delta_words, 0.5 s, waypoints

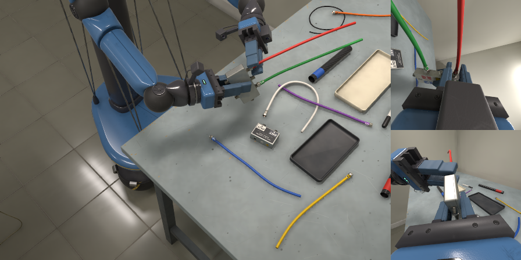R 116 759 661, 96 7 26, 27 -12 -96, 24. L 140 710 673, -4 4 -100, -44 -90 -2, 21. Base. Camera 932, -1 83 56, 100 1 0

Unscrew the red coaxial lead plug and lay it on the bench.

R right 0 tipaway 0 close 23 L up 2 away 1 tipnear 27 cw 9 tipright 8 B500500500
